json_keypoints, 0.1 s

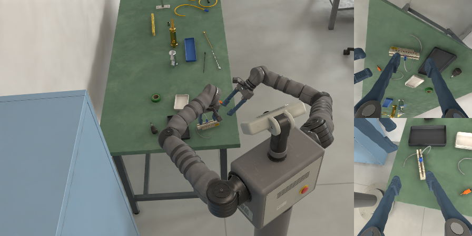R 598 -232 142, 20 68 -70, 96 -28 0, 60. L 591 -91 160, 26 -5 -96, 29 96 2, 60. Camera -597 711 1758, 60 -31 -74, -56 -82 -10
{"right": {"points": [574.2, -313.6, 226.4, 559.9, -220.5, 142.1, 636.4, -243.1, 141.9]}, "left": {"points": [560.2, -84.9, 275.9, 602.8, -52.7, 161.1, 579.7, -129.8, 159.1]}}

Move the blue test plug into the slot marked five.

{"done": true}
